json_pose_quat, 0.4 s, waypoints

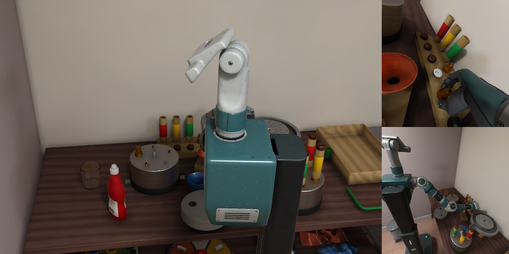R 34 -780 865, 0 0 -100, 76 -65 0, 24, tips 15 28 124, 24 67 125, 6 66 125, -9 40 60, -21 39 54. Base. Camera 128 1001 2010, 1 -86 -51, -100 -2 1
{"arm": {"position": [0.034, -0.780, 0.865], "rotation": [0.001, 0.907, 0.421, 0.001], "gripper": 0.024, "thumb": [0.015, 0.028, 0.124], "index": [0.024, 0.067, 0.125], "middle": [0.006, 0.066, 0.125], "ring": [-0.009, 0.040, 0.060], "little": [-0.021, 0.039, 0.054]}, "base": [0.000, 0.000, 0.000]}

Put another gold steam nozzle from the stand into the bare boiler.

{"arm": {"position": [0.043, -0.775, 0.889], "rotation": [0.000, 0.886, 0.463, 0.003], "gripper": 0.009, "thumb": [0.016, 0.042, 0.120], "index": [0.023, 0.060, 0.123], "middle": [0.006, 0.060, 0.123], "ring": [-0.009, 0.041, 0.057], "little": [-0.021, 0.040, 0.052]}}
